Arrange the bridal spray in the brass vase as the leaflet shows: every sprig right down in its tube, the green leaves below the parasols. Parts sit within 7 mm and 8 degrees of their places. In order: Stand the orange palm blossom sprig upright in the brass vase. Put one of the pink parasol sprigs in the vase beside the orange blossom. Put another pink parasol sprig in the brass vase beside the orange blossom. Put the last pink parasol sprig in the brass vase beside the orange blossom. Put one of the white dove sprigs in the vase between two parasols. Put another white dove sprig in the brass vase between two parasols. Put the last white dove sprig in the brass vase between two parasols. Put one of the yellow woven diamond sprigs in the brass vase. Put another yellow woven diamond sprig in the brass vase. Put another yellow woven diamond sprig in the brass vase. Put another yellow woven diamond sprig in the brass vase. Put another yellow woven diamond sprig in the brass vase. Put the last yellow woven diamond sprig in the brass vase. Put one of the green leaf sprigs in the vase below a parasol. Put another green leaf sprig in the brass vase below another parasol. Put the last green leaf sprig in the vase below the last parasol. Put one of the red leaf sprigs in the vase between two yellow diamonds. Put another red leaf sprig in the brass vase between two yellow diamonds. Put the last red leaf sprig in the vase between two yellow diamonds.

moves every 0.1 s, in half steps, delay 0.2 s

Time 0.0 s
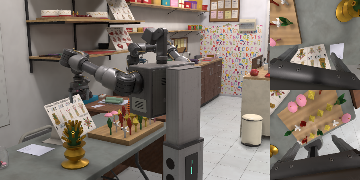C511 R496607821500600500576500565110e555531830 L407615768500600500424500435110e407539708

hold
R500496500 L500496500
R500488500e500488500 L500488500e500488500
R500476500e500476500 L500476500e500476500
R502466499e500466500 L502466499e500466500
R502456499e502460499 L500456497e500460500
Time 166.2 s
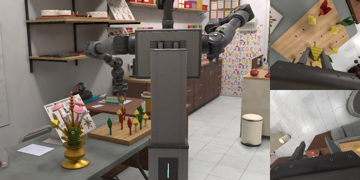C511 R642568819518594527433532434068e671478764 L473629838515598510598484507037e427531791

L457444529512516486500
L466456525510512490500
L482476512
hold
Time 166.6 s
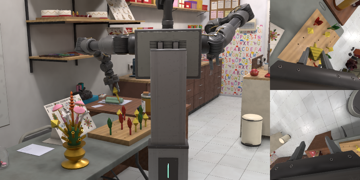C511 R641568819518594527433532434068e671478764 L462615845530594518595472491037e415525782

hold
hold
B500500501
L500500500 B500500506
B500500514
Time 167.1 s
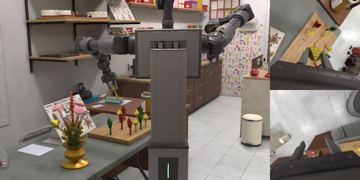C511 R642568819518594527433532434068e671478764 L460612846532593519595470488037e414524781

B500500523
R496498501 L496500498 B500500530
B500500537
B500500543
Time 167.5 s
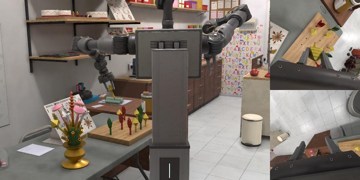C511 R635568824517594528436532430068e668478769 L452612842531593520595470492037e410524776

L497500500 B500500549
R499500498 B500500555
L499500498 B500500561
R497500500 B500500565
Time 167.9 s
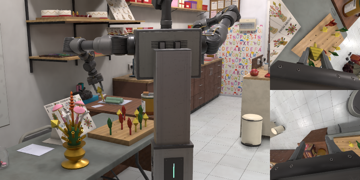C511 R616568835513594530446532422068e657478784 L432612827528593525595470506037e400524757

B500500571
R497498500 B500500574
B500500577
L500498497 B500500578
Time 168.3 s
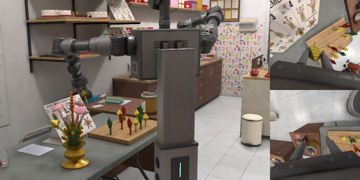C511 R584568847506594532464532413068e636478805 L406612801522593530592470525037e390524727

B500500581
B500500583
B500500583
B500500581
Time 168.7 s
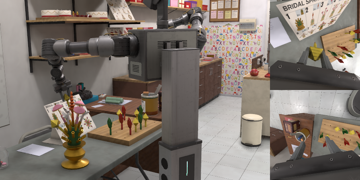C511 R545568852498594533486532406068e606478824 L384612764514593534583470547037e386524689

B500500582
B500500579
B500500577
B500500575
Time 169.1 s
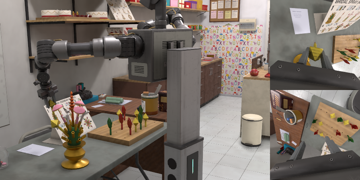C511 R505568847490594531510532406068e571478835 L371612721505593537569470566037e392524649

B500500570
B500500566
B500500562
R503500500 L501500502 B500500555
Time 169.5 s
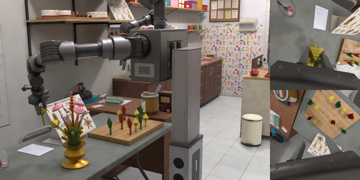C511 R472568834484594528530532410068e538478837 L369612682497593537552470580037e406524615

B500500550
R502500503 B500500543
B500500536
L500498503 B500500530
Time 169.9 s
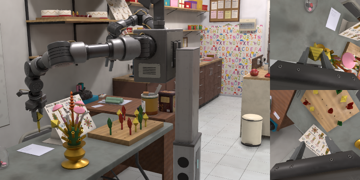C511 R450568820479594525545532417068e513478833 L373612652491593536538470587037e422524592

B500500522
R502500503 B500500515
L501500504 B500500508
hold
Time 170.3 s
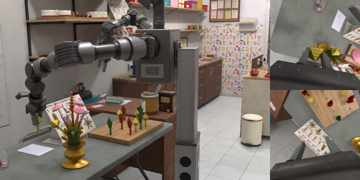C511 R439568811477594523552532421068e499478830 L377612638488593535531470590037e431524581

hold
R501500502
hold
hold
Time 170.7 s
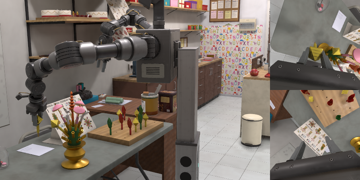C511 R438568811477594523552532421068e498478829 L377612637488593535530470591037e433524580

L503500500
L512498508504506502500
L527494517509510505500
L551490523515516509500
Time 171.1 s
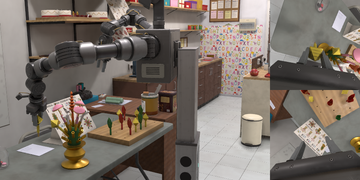C511 R438568811477594523552532421068e498478829 L378612638488593535531470590037e433524580

L575488527519522511500
L594486528522524511500
L604484527522522508500
L606488528519522508500
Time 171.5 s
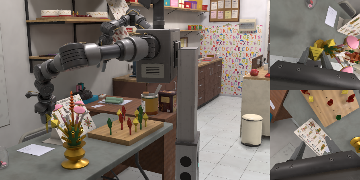C511 R438568811477594523552532421068e498478829 L390610643487588546544463582037e439525572

L600494530519520508500
L578512537516516508500
L553530544512512506500
L525538541507506502500e482520517
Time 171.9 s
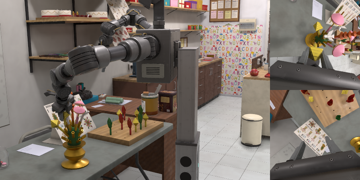C511 R439568811477594523552532421068e498478829 L411608649489580560558456569037e450528561

L506538533
L497530525
L498524520
L500512510
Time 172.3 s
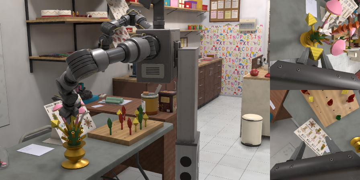C511 R438568811477594523552532421068e498478829 L416616657491577563561454564037e449532563

hold
hold
hold
hold
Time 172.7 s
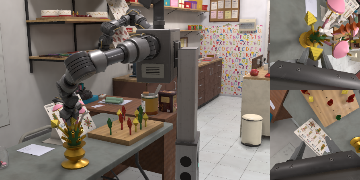C511 R439568811477594523552532421068e498478829 L415618659490577563561454565037e446534565

hold
hold
L499498498
hold
hold
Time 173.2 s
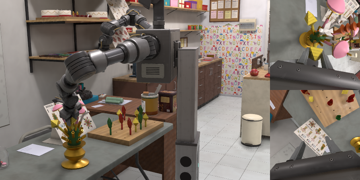C511 R439568811477594523552532421068e498478829 L415618659490577563561454565037e446534565

hold
L500502500
L500506503
L499508506
L501508507
L501506507
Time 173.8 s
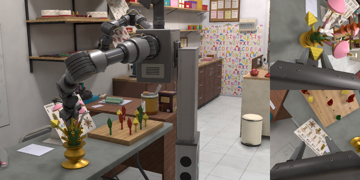C511 R439568811477594523552532421068e498478829 L415618659490577563561454565037e446534566

L499506506
L498508507
L499508508
L501508507
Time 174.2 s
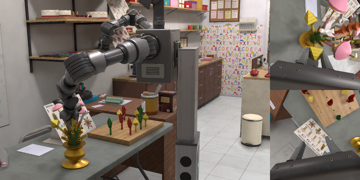C511 R439568811477594523552532421068e498478829 L415620660490577563561454565037e445535567

L499508506
L499508506
L499508506
L499508506
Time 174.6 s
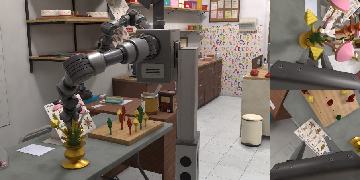C511 R439568811477594523552532421068e498478829 L415622662490577563561454565037e444537568

L499508506
L499506506
L501506507
L499508508
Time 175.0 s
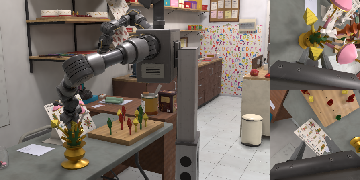C511 R439568811477594523552532421068e498478829 L415624663490577563561454565037e443538569

L498508507
L499508506
L501508507
L501508507
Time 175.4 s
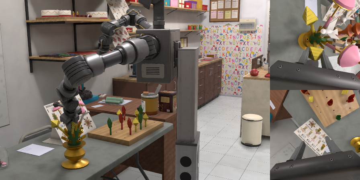C511 R439568811477594523552532421068e498478829 L414625664490577563561454565037e442539571

L499508506
L498506504
hold
hold
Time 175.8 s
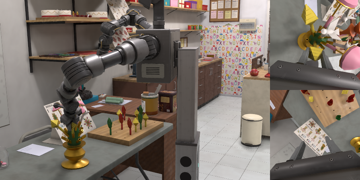C511 R439568811477594523552532421068e498478829 L414627666490577564561454565037e441540572

hold
L498500501
hold
hold
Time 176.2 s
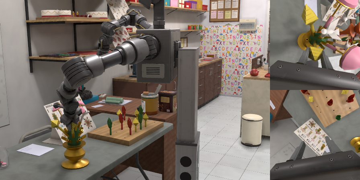C511 R439568811477594523552532421068e498478829 L414627666490577564561454564037e441540572

hold
L500500500
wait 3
L500500500500500500514
hold
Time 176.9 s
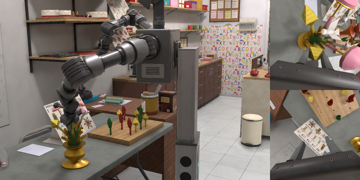C511 R439568811477594523552532421068e498478829 L414627666490577563561454565037e441540572

hold
hold
L502498499
L503488490
L503476482
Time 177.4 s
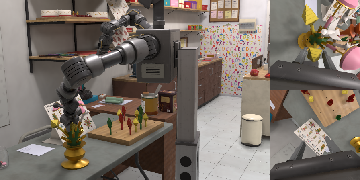C511 R439568811477594523552532421068e498478829 L414627666490577563561454565051e441540572

L506462469
L508450458498500501500
L509440450491500505500
R506502498 L510438448482502507500
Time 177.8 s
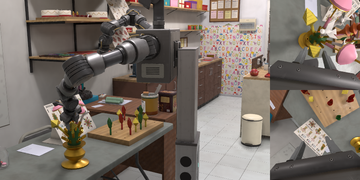C511 R438568811477594523552532421068e498478829 L415622662490577563561454565051e444537568

R519510492499504498500 L509444457475502510500
R537524486500508497497 L505456468466500512500
R557542478501512494500 L503464475463500511500
R570556475501514492500 L501468479463500511500
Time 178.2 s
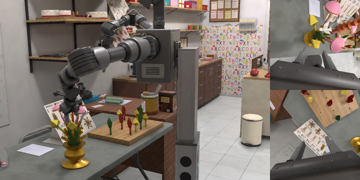C511 R440569810477595523552532420068e498479830 L417610651486583555564465569051e450528561

R577566475503516490497 L498470478463500511500e454460542
R577570475503518490494 L498470478463500511500e446456554
R577574477503522490500 L498470481462500513500e440448569
R574574484500522490500 L496472485463500511500e438442580
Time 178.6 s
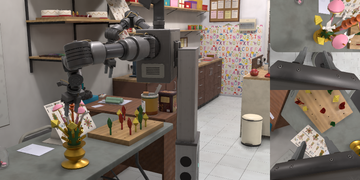C511 R454580805484595526545531416062e494482829 L417602646478592532565489575051e444521566

R572576488497520492500 L493468485462500510500e440430591
R573580493492518493500 L492464486460500511500e443422604
R572584497488516494500 L491462489460502511500e450420614
R568584499485512497500 L485456491461502508500e463412621
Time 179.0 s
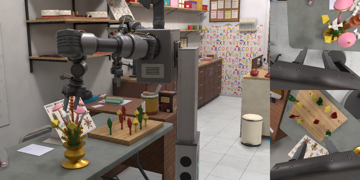C511 R470596801494596528533528410059e486492827 L416596642470595507565514574051e433509581

R564584500482508499500e553596560 L478446495461502508500e478404623
R562586501482504499500e583612572 L467438501465506507500e498398609
R558588505480502501500e604612570 L450430514480510501500e522404557
R553588506480502501500e616604559 L436430523498512494500e533430497
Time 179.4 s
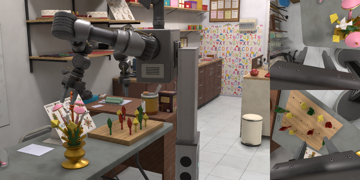C511 R484614800499598518525518405059e491510836 L413587640464591482565539566051e425491604

R544584504483500501500 L433440522513512490500e531468449
R531574501487500500500 L437456514520512489500e525496434
R516562500490500500500 L443470505518512491500e516512444
R506546501493502501500 L454480501513510494500e509514463
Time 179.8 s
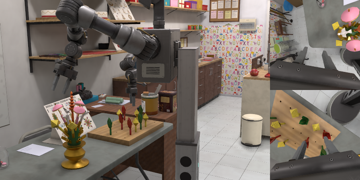C511 R495632802500600505524505403059e512531847 L402573645464591481571540559051e431477607

R502526503 L476490501e503508482
hold
L502498503
hold
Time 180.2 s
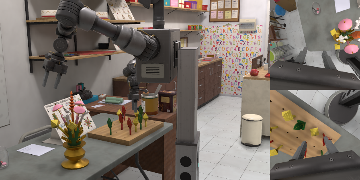C511 R497642802500600500523500403059e518537848 L392568645468594492576530557051e433479599

hold
hold
R499500498
R499500498 L500502500
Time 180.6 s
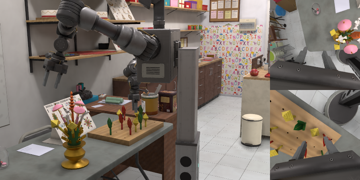C511 R498642802500600500523500403059e518537849 L393568646468594492576531557051e433479599

hold
hold
hold
R504524499
